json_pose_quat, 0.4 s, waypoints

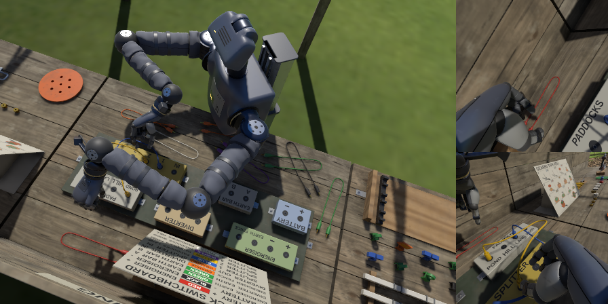R 447 97 135, 26 64 -73, 94 -35 2, 17, tips 15 25 124, 15 69 125, 6 44 74, -10 40 66, -22 39 59. L 636 263 169, -7 15 -99, -88 -47 -1, 16, tips 15 -25 125, 15 -69 126, 6 -43 74, -10 -41 66, -21 -39 59. Base. Camera 393 614 1081, -23 -37 -90, -93 36 9
{"right": {"position": [0.447, 0.097, 0.135], "rotation": [0.201, -0.762, -0.532, -0.311], "gripper": 0.017, "thumb": [0.015, 0.025, 0.124], "index": [0.015, 0.069, 0.125], "middle": [0.006, 0.044, 0.074], "ring": [-0.010, 0.040, 0.066], "little": [-0.022, 0.039, 0.059]}, "left": {"position": [0.636, 0.263, 0.169], "rotation": [0.047, -0.855, 0.511, 0.070], "gripper": 0.016, "thumb": [0.015, -0.025, 0.125], "index": [0.015, -0.069, 0.126], "middle": [0.006, -0.043, 0.074], "ring": [-0.010, -0.041, 0.066], "little": [-0.021, -0.039, 0.059]}, "base": [0.000, 0.000, 0.000]}

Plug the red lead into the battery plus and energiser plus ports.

{"right": {"position": [0.448, 0.094, 0.146], "little": [-0.021, 0.039, 0.060]}, "left": {"position": [0.649, 0.359, 0.134], "rotation": [0.120, -0.875, 0.384, 0.268], "middle": [0.006, -0.043, 0.075], "ring": [-0.010, -0.041, 0.065]}}
